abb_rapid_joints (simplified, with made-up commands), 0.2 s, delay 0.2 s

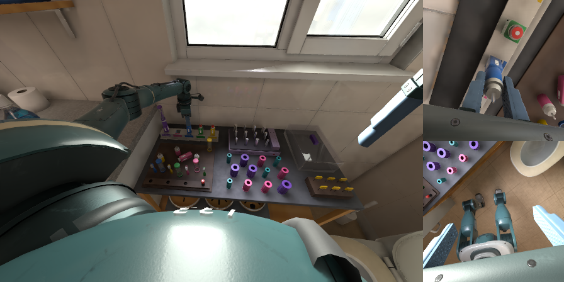R joints 133 39 -95 113 -51 98 -105, 328 -129 468, 0 0 -100, 0 -100 0, 110. L joints 72 47 -84 44 86 -75 -53, 555 482 101, 1 1 -100, -76 -64 -1, 25. Torso joints 444. Base. Head 32 47. Camera 97 42 604, 58 36 -73, 53 -85 0
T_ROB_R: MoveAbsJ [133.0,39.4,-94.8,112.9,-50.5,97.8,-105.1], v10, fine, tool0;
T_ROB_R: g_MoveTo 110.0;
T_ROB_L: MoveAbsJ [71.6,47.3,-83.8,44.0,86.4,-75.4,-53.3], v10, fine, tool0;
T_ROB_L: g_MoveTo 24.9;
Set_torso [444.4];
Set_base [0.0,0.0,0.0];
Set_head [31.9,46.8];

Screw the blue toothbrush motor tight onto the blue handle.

T_ROB_L: MoveAbsJ [72.5,47.0,-85.6,43.6,87.5,-75.3,-103.6], v40, fine, tool0;
T_ROB_L: g_MoveTo 20.0;
Set_base [0.2,0.1,0.0];
